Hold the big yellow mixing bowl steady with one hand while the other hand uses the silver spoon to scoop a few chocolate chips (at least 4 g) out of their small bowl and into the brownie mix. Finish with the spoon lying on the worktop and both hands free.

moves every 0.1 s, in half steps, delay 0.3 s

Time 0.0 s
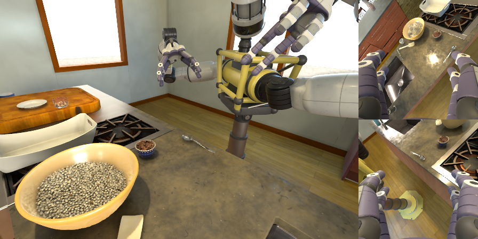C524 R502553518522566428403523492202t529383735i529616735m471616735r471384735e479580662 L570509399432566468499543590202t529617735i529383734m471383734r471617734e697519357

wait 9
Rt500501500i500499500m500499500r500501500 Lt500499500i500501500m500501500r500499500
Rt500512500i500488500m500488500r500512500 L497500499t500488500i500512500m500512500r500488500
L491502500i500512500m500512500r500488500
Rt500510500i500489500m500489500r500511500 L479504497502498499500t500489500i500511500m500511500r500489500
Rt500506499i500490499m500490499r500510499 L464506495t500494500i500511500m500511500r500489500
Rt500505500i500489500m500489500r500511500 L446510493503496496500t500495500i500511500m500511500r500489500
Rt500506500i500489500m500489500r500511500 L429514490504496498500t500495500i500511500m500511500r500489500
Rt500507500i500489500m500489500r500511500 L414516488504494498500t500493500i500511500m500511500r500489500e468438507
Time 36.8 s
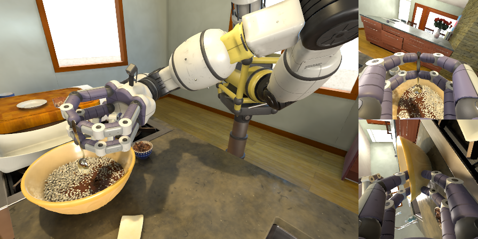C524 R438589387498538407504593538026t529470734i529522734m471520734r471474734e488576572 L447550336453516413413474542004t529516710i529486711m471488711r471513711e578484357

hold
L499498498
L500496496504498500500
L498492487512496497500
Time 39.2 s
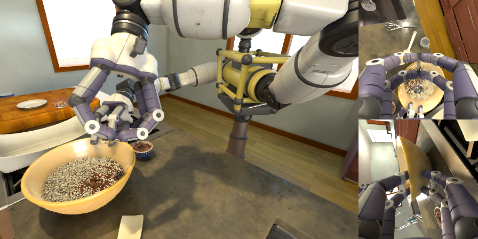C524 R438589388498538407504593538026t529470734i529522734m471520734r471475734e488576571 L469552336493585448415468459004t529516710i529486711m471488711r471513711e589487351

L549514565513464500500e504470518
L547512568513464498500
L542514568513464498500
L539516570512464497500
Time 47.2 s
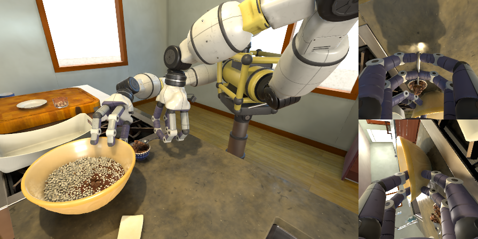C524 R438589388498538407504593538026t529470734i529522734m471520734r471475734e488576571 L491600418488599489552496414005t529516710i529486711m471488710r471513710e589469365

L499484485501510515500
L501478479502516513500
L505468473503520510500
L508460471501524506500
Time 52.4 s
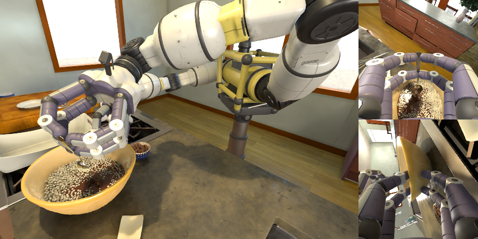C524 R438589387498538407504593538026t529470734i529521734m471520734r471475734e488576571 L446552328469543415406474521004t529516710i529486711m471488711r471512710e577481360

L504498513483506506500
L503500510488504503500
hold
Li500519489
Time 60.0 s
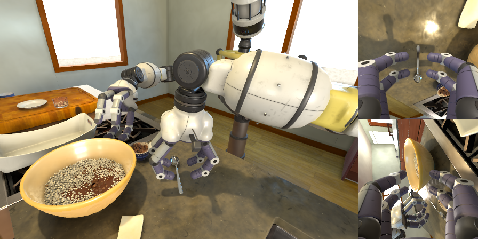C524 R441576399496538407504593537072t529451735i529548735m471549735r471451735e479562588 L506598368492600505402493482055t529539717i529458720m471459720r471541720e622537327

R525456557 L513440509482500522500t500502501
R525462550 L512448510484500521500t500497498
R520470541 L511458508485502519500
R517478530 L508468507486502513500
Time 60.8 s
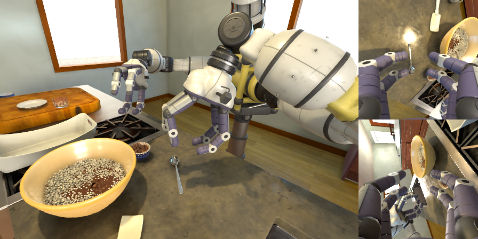C524 R450558421496538407504593537075t529450735i529550735m471550735r471450734e474550613 L509573370462591484409460487060t529543723i529457722m471457723r471542722e629548326

hold
R500500500
hold
hold
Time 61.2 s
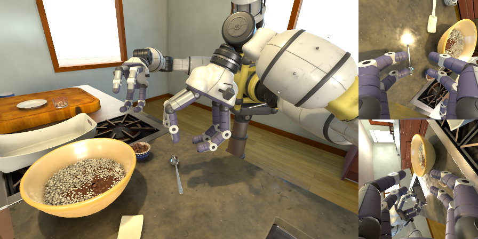C524 R451557422497538408504592538075t529450735i529550735m471550735r471450734e473550613 L509571370460590482410458488060t529543723i529457722m471457723r471542722e630548326

hold
hold
hold
hold
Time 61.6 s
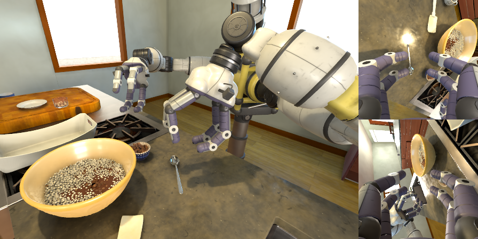C524 R451557422497538407504592538075t529450735i529550735m471550735r471450734e473550613 L509571370460590482410458488060t529543723i529457722m471457723r471542722e630548326

hold
hold
hold
hold
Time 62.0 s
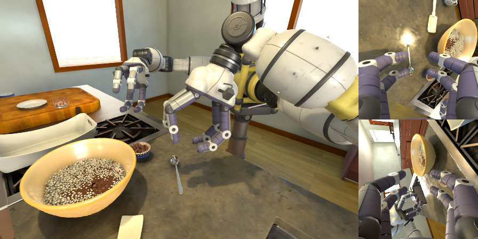C524 R451557422497538407504592538075t529450735i529550735m471550735r471450734e473550613 L509571370460590482410458488060t529543723i529457722m471457723r471542722e630548326

hold
hold
hold
hold
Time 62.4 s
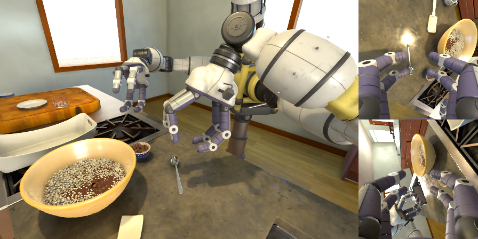C524 R451557422497538407504592538075t529450735i529550735m471550735r471450734e473550613 L509571370460590482410458488060t529543723i529457722m471457723r471542722e630548326

hold
hold
hold
hold
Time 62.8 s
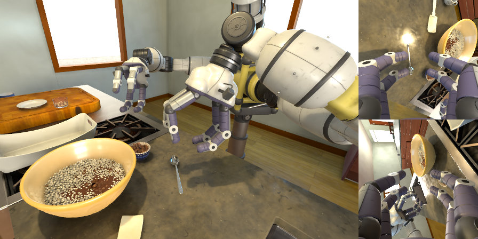C524 R451557422497538407504592538075t529450735i529550735m471550735r471450734e473550613 L509571370460590482410458488060t529543723i529457722m471457723r471542722e630548326

done
